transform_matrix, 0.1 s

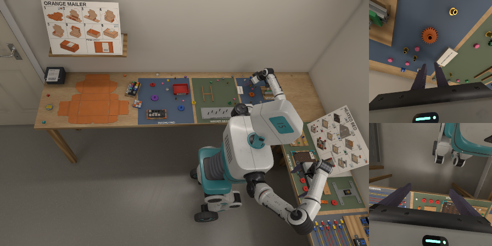R 303 -217 1064, 0 0 -100, 0 100 0, 128. L 268 666 853, -24 34 -91, -81 -59 -1, 25. Base. Camera -496 -582 2394, 13 50 -86, 99 -8 10
right matrix: -1.000 0.002 0.002 0.303 0.002 1.000 0.001 -0.217 -0.002 0.001 -1.000 1.064; gripper: 0.128
left matrix: 0.537 -0.809 -0.240 0.268 -0.733 -0.588 0.343 0.666 -0.418 -0.008 -0.908 0.853; gripper: 0.025
base: 0.000 0.000 0.000

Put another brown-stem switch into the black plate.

right matrix: -1.000 0.002 0.002 0.303 0.002 1.000 0.002 -0.217 -0.002 0.002 -1.000 1.064
left matrix: 0.545 -0.799 -0.253 0.268 -0.724 -0.601 0.339 0.684 -0.423 -0.001 -0.906 0.839
